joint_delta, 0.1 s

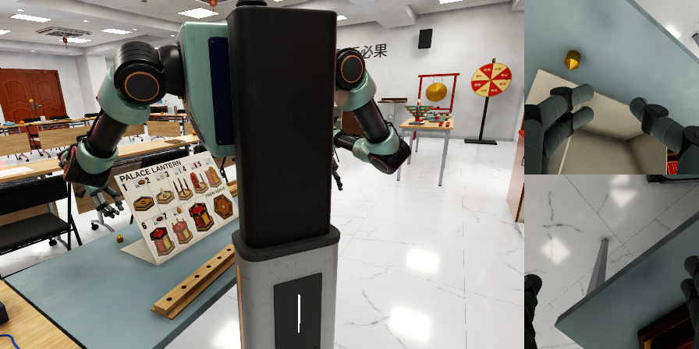R joints -1 40 103 41 -98 -82, 412 -419 834, 0 0 -100, 0 100 0, 126, tips 0 -75 146, 12 74 147, -12 74 147. L joints 32 31 56 51 -108 148, 505 396 849, -16 -47 -87, 94 -33 1, 33, tips 0 26 146, 12 -24 147, -12 -24 146. Torso joints 742. Base. Camera -606 221 1249, 91 -32 -28, -34 -94 -3

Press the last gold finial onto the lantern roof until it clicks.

R501499499499500499500t500500500i500500500m500500500 L433526524534525480500t500500499i500500500m500500500 B500500500
